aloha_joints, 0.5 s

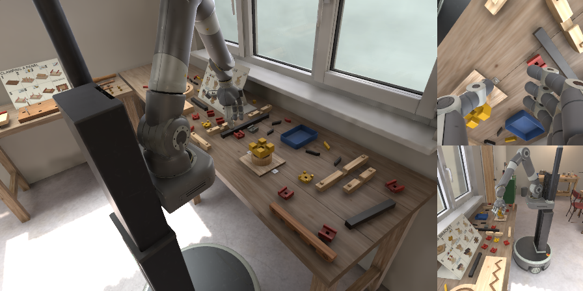R joints -16 24 12 120 -27 41 -6, 483 194 152, 7 -5 -100, 81 59 3, 52, tips 0 -40 176, 30 36 178, 0 36 178, -30 35 178. Torso joints 793. Base. Camera -184 -590 754, 47 66 -58, 76 -64 -11
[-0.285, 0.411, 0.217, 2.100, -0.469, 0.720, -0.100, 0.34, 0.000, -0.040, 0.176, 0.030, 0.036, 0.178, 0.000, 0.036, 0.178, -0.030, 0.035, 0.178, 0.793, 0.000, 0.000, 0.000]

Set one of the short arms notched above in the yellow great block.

[-0.430, 0.556, 0.304, 1.968, -0.649, 0.692, -0.242, 0.32, 0.000, -0.037, 0.176, 0.030, 0.034, 0.178, 0.000, 0.035, 0.178, -0.030, 0.034, 0.178, 0.793, 0.000, 0.000, 0.000]
